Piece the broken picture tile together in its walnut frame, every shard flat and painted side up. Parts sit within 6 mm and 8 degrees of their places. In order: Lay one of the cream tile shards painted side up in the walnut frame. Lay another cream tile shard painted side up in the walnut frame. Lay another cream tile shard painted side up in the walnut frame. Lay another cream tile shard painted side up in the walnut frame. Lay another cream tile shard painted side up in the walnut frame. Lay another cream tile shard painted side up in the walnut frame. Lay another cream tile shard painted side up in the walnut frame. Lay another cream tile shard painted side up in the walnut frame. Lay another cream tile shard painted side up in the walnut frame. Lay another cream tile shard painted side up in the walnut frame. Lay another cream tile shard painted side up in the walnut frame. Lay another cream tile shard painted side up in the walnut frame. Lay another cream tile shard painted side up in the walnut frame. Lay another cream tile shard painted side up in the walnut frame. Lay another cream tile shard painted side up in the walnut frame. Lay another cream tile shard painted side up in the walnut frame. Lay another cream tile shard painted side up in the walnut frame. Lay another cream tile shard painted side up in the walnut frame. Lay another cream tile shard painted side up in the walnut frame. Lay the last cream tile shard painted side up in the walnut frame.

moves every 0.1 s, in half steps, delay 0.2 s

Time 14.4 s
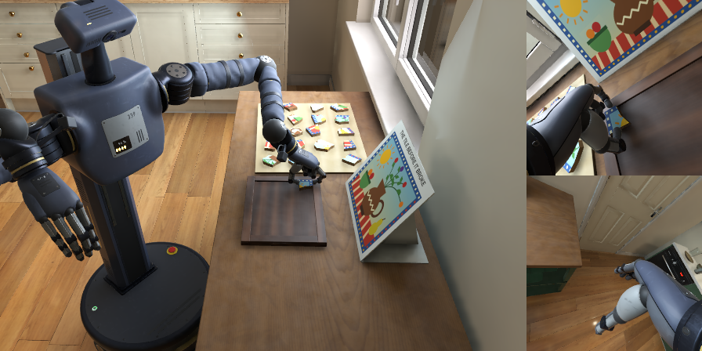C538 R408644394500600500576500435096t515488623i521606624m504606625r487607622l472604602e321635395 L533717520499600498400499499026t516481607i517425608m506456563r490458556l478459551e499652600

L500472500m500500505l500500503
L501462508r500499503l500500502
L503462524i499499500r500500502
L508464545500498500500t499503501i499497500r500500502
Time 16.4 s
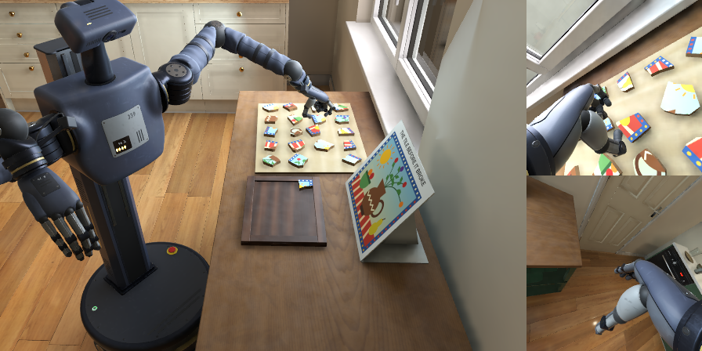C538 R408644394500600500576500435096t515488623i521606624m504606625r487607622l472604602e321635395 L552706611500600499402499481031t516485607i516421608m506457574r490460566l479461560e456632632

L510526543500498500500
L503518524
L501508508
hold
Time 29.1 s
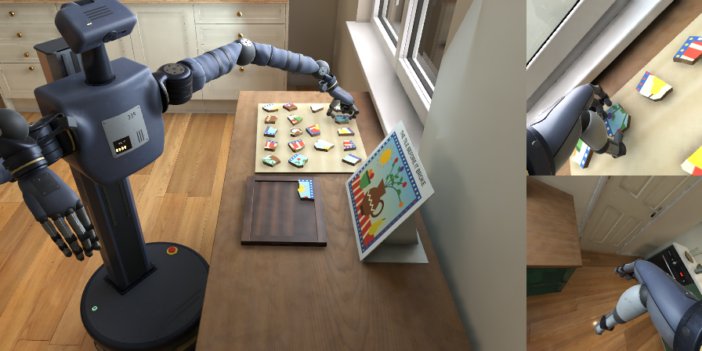C538 R408644394500600500576500435096t515488623i521606624m504606625r487607622l472604602e321635395 L578717625500600500402500518034t515487610i515419611m506457574r490460566l479461559e481644620

Lt501496497i501503496
Lt501495496i501505496
hold
Lt500499500i499500500
Lt499498500i500504499m500500499
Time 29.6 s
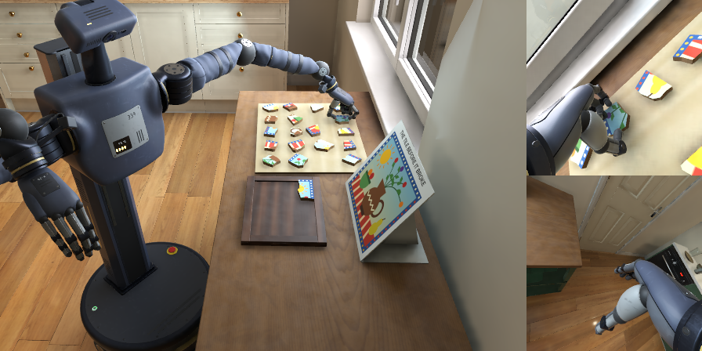C538 R408644394500600500576500435096t515488623i521606624m504606625r487607622l472604602e321635395 L578717625500600500402500518030t516484607i516421608m506457574r490460566l479461559e481644620

Lt499496500i501506499m500500497r500500497l500500498
Lt500494499i501508498l501500497
Lm500500497r500500497
Lm500500497r500500497l501499498
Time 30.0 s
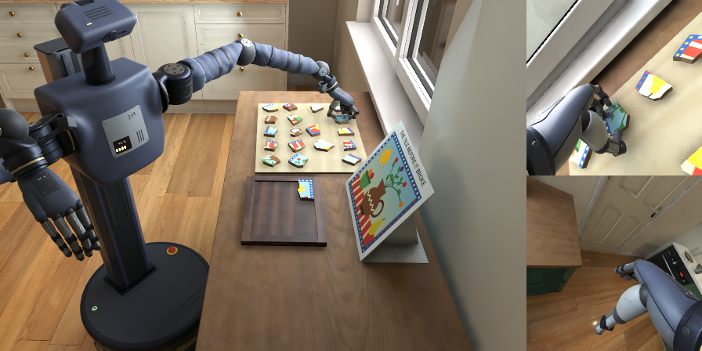C538 R408644394500600500576500435096t515488623i521606624m504606625r487607622l472604602e321635395 L578717625500600500402500518030t516484608i516421608m506457572r490460564l478461558e481644620

Lm500500497r500500497l501499498
Lm500500497l500500498
Lm500500497r500500497l500500498
L499494499
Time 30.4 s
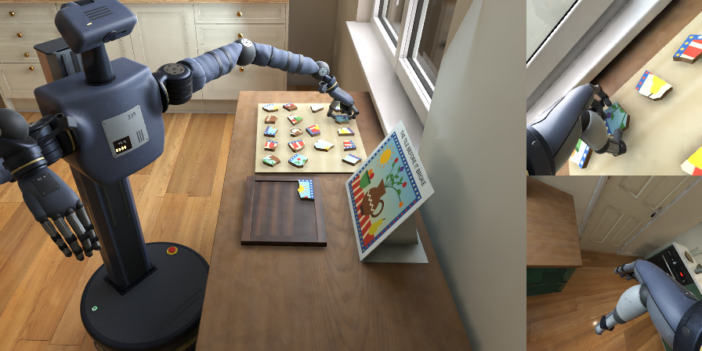C538 R408644394500600500576500435096t515488623i521606624m504606625r487607622l472604602e321635395 L578717625500600500402500518030t516484608i516422608m506457568r490460561l479460555e481644620

L499490499m500500497r500499497l500499498
L500480500
L499472499500502500500
L495466488500506500500m500499498r499499499l500499499
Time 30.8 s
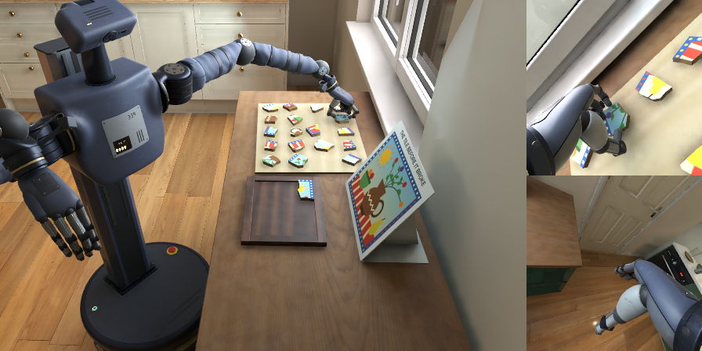C538 R408644394500600500576500435096t515488623i521606624m504606625r487607622l472604602e321635395 L578716625500600500402500518030t516484608i516422608m506457565r490459558l479459553e480644620

L490464472500510500500
L481464452500516500500
L475466432500522500500m500499500r500499499l500500499
L468472410500530500500
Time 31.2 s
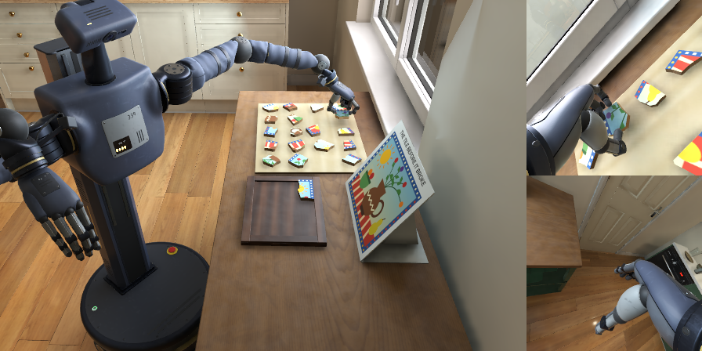C538 R408644394500600500576500435096t515488623i521606624m504606625r487607622l472604602e321635395 L577709620500600500403500524031t516484608i516422608m506456563r490458557l478458552e478643622

L459480392500536500500
L456490381500540500500e485504511
L454496374499542501500
L453500373499544501500
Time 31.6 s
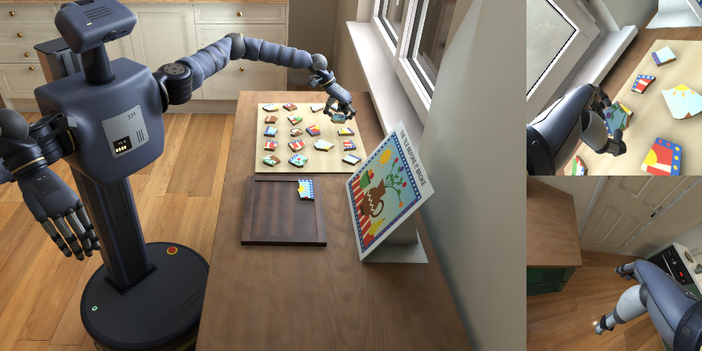C538 R408644394500600500576500435096t515488623i521606624m504606625r487607622l472604602e321634395 L569704600500600501411500546031t516484608i516422608m506455563r490458556l478458551e472641626

L451502371499544501500
L451500371499544501500
L451498371499544501500
L451500371499544501500
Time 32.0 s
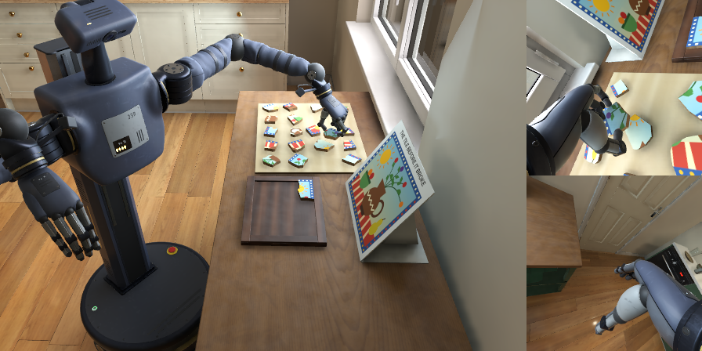C538 R408644394500600500576500435096t515488623i521606624m504606625r487607622l472604602e321634395 L559704572500600501430500572031t516484608i516422608m506455563r490458556l478458551e473642625

L454500371499544501500
L454500371499544501500
L453500373499542501500
L451502371500542500500
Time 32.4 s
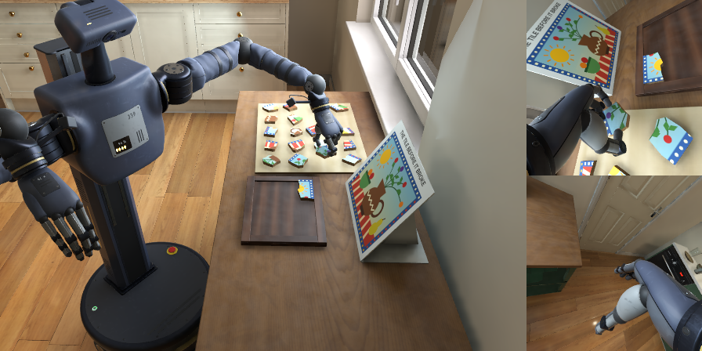C538 R408644394500600500576500435096t515488623i521606624m504606625r487607622l472604602e321634395 L549704544500600501457499590031t516484608i516422608m506455563r490458556l478458551e481643620

L453506373499542499500
L454512380499542501500e559510430
L459516389499538501500e555504426
L466518406499532499500e544506432
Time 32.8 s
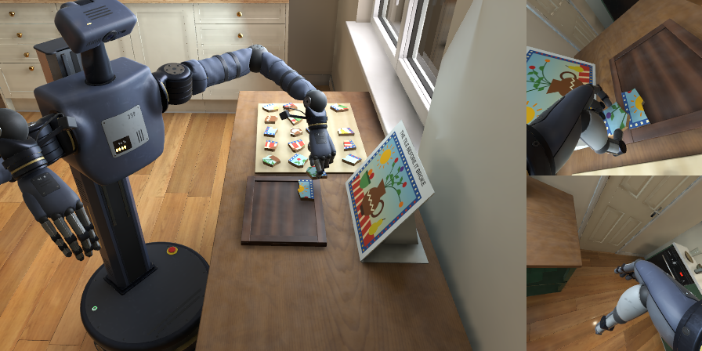C538 R408644394500600500576500435096t515488623i521606624m504606625r487607622l472604602e321634395 L538705517500600501488499599031t516484608i516422608m506455563r490458556l478458551e493646608

L471520424499526499500
L478522446500518500500
L486520464500512500500
L493512483
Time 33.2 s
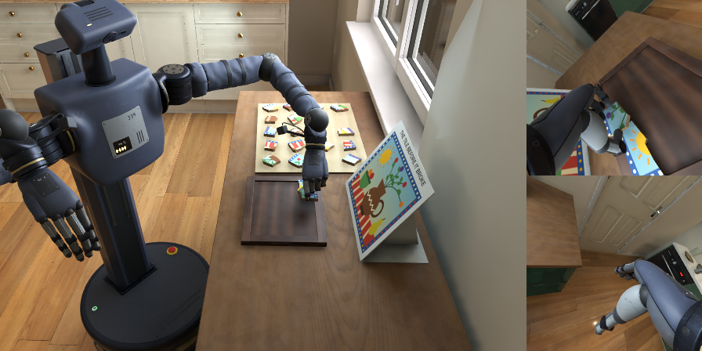C538 R408644394500600500576500435096t515488623i521606624m504606625r487607622l472604602e321635395 L531709497500600501511499599031t516484608i516422608m506455563r490458556l478458551e503647593

L497504495
hold
hold
hold
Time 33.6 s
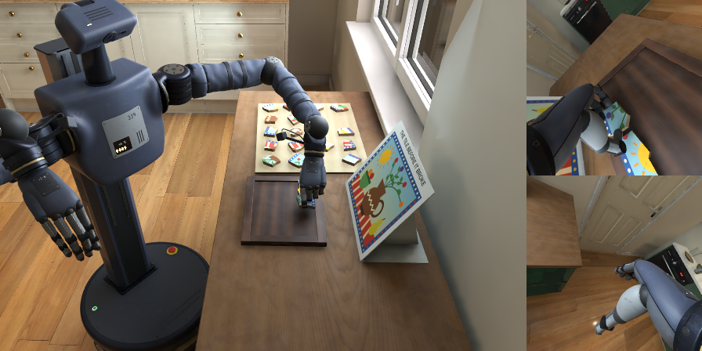C538 R408644394500600500576500435096t515488623i521606624m504606625r487607622l472604602e321635395 L530712494500600501514499599031t516484608i516422608m506455563r490458556l478458551e505649588

L500502503499500501500
L497508503500500503500
L497510503500500503500
L499510501
L501508501
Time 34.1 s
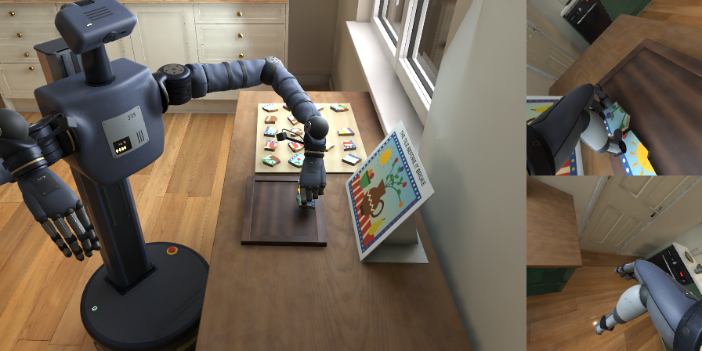C538 R408644394500600500576500435096t515488623i521606624m504606625r487607622l472604602e321635395 L530712494499600500514500599031t516484608i516422608m506455563r490458556l478458551e505649588

L500506503
L500506503
L499508501
L501508501
